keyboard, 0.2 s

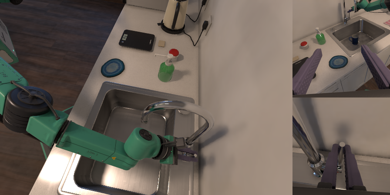R 206 537 92, 85 53 -6, -11 7 -99, 11. L -385 259 729, 70 37 -60, -66 2 -75, 80. Camera 1581, 6 85 52, 100 -7 0

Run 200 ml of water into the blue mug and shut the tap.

R> x5
